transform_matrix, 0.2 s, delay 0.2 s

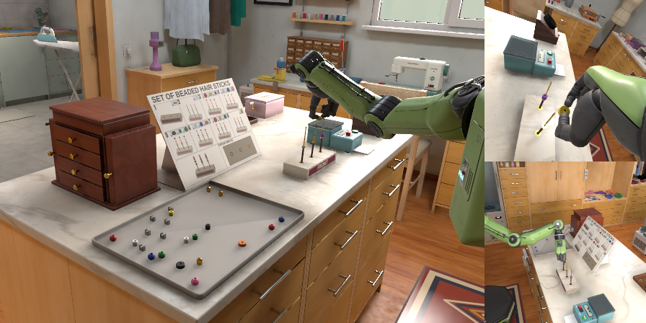R 401 -720 178, 12 -12 -99, -69 -72 0, 5, tips 18 32 107, 18 60 108, 7 44 67, -10 42 60. Base. Camera 320 679 551, 22 -91 -36, -97 -25 4
matrix: 0.711 -0.693 0.121 0.401 -0.682 -0.721 -0.123 -0.720 0.172 0.005 -0.985 0.178; gripper: 0.005; thumb: 0.018 0.032 0.107; index: 0.018 0.060 0.108; middle: 0.007 0.044 0.067; ring: -0.010 0.042 0.060
base: 0.000 0.000 0.000

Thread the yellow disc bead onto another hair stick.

matrix: 0.751 -0.648 0.127 0.408 -0.638 -0.762 -0.114 -0.728 0.171 0.005 -0.985 0.171; gripper: 0.002; thumb: 0.018 0.033 0.105; index: 0.019 0.057 0.107; ring: -0.010 0.041 0.060
